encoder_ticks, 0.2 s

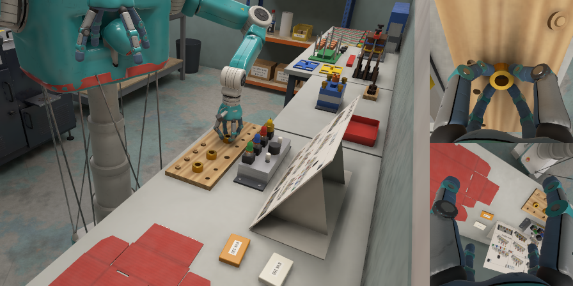R joints 97 60 -62 103 111 -104 -22, 416 -199 1242, 0 0 -100, 0 100 0, 126, tips 0 -73 123, 72 0 123, 0 72 123, -72 0 123. L joints 50 62 -83 117 -120 67 -47, 331 279 839, 0 0 -100, -48 -88 0, 29, tips 0 22 123, 22 0 123, 0 -21 123, -21 0 123. Torso joints 541. Base. Camera 1009 -571 1434, -57 65 -50, 73 68 6
3150,2726,1337,3218,3307,866,1798,126,0,-73,123,72,0,123,0,72,123,-72,0,123,2618,2758,1099,3383,684,2806,1511,29,0,22,123,22,0,123,0,-21,123,-21,0,123,541,0,0,2048

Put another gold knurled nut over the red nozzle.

3150,2726,1337,3218,3307,866,1798,126,0,-73,123,72,0,123,0,72,123,-72,0,123,2597,2760,1137,3390,688,2832,1681,13,0,8,116,2,0,113,0,0,113,-2,0,113,541,0,0,2048
